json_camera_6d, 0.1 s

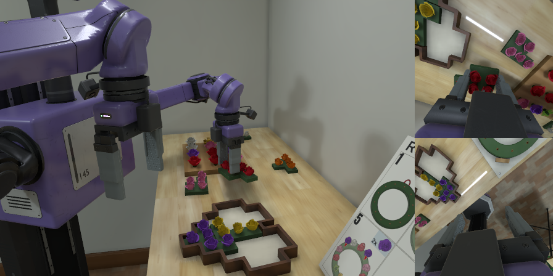R -110 59 489, 5 95 31, -40 30 -87, 94. L 60 75 889, 5 95 31, -41 -26 87, 60. Base. Camera 1208, -5 -95 -30
{"right": {"position": [-0.110, 0.059, 0.489], "rotation": [0.917, 0.081, -0.391, -0.396, 0.298, -0.868], "gripper": 0.094}, "left": {"position": [0.060, 0.075, 0.889], "rotation": [-0.910, 0.167, -0.379, -0.412, -0.261, 0.873], "gripper": 0.060}, "base": [0.000, 0.000, 0.000]}

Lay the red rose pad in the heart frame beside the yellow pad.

{"right": {"position": [-0.110, 0.059, 0.489], "rotation": [0.917, 0.081, -0.391, -0.396, 0.298, -0.868], "gripper": 0.094}, "left": {"position": [0.060, 0.082, 0.866], "rotation": [-0.999, 0.048, 0.010, -0.005, -0.308, 0.952], "gripper": 0.055}, "base": [0.000, 0.000, 0.000]}
